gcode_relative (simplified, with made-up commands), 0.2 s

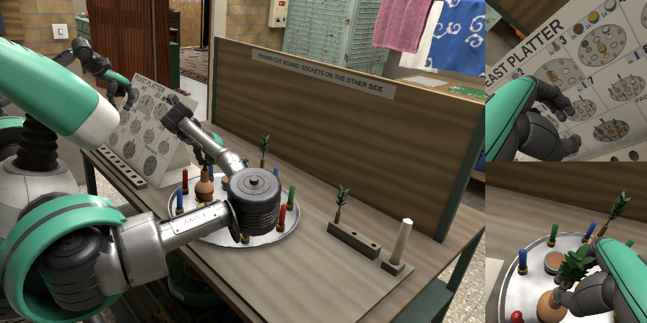R 528 85 144, 11 35 -93, 97 -26 2, 5, tips 16 36 125, 24 55 125, 6 57 126, -10 41 60, -21 40 54. L 449 459 210, -1 1 -100, -99 -12 1, 25, tips 15 -27 124, 23 -67 126, 7 -67 125, -10 -40 66, -22 -39 60. Base. Camera -29 -672 620, 61 65 -45, 75 -65 7

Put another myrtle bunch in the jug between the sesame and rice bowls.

T1 G91 G1 X-0.6 Y-1.4 Z-0.4 A0.8 B-0.5 C0.5 S1.9
T1 M100 (thumb) -0.2 -5.3 1.5
T1 M100 (middle) 0.2 3.6 1.8
T2 G91 G1 X0.0 Y0.0 Z0.0 A0.0 B0.0 C0.0 S25.7
